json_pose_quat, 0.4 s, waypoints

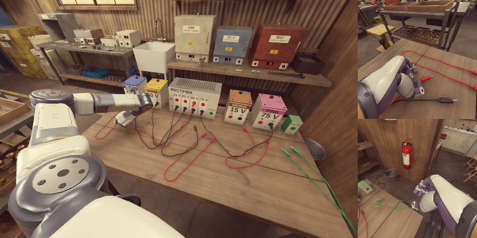R 525 -289 302, 42 28 -86, 55 -84 0, 22, tips 15 29 124, 21 65 126, 4 65 125, -12 66 122, -28 68 109. L 366 656 24, 16 48 -86, 95 -31 0, 11, tips 17 -28 106, 17 -66 108, 6 -44 74, -10 -40 66, -21 -39 59. Base. Head 39 41. Camera 116 53 545, 59 47 -66, 62 -78 0
{"right": {"position": [0.525, -0.289, 0.302], "rotation": [0.077, -0.925, -0.276, -0.251], "gripper": 0.022, "thumb": [0.015, 0.029, 0.124], "index": [0.021, 0.065, 0.126], "middle": [0.004, 0.065, 0.125], "ring": [-0.012, 0.066, 0.122], "little": [-0.028, 0.068, 0.109]}, "left": {"position": [0.366, 0.656, 0.024], "rotation": [0.153, -0.782, -0.566, -0.211], "gripper": 0.011, "thumb": [0.017, -0.028, 0.106], "index": [0.017, -0.066, 0.108], "middle": [0.006, -0.044, 0.074], "ring": [-0.010, -0.040, 0.066], "little": [-0.021, -0.039, 0.059]}, "base": [0.000, 0.000, 0.000], "head": [0.674, 0.719]}

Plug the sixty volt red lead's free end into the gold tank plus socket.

{"right": {"position": [0.526, -0.289, 0.302], "gripper": 0.021, "thumb": [0.015, 0.028, 0.124], "little": [-0.027, 0.068, 0.109]}, "left": {"position": [0.370, 0.672, 0.010], "rotation": [0.151, -0.787, -0.559, -0.214], "thumb": [0.016, -0.028, 0.106], "middle": [0.006, -0.044, 0.073]}, "base": [0.000, 0.000, 0.001]}
